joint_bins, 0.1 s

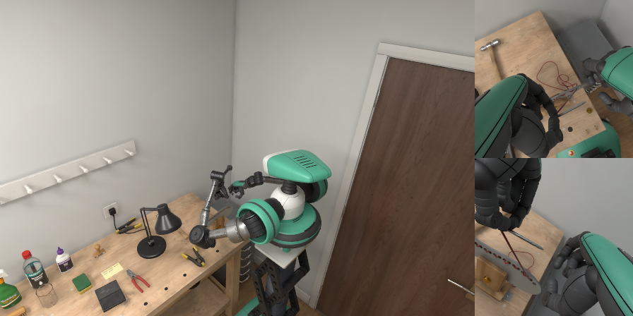R joints 30 44 -45 134 23 -80 58, 410 -70 254, 13 18 -97, 98 12 16, 6, tips 17 32 107, 18 63 108, 7 43 74, -10 40 66, -21 39 59. L joints 50 28 -45 113 58 -102 68, 396 17 293, -42 -30 -86, -90 5 43, 0, tips 17 -39 106, 19 -51 108, 6 -45 64, -10 -42 57, -22 -41 52. Torso joints 456. Base. Camera -566 968 1406, 58 -62 -52, -72 -70 3

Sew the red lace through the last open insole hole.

130 134 131 121 146 140 111 19 128 128 128 128 128 128 128 128 128 128 128 128 128 128 128 129 127 139 130 138 127 132 0 128 127 127 128 128 128 128 128 128 127 127 127 128 128 128 128 128 128 128
